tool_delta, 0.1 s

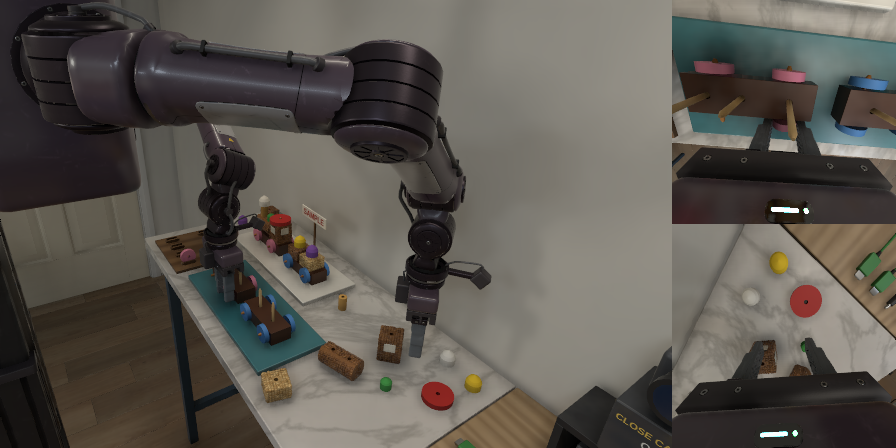R 164 517 626, 0 100 0, -21 0 -98, 57. L -220 571 826, 0 100 0, 58 0 -81, 31. Base. Camera 604, 2 43 90, 100 -4 0

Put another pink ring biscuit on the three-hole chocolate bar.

R500500500 L500500500500500500520 B500500500
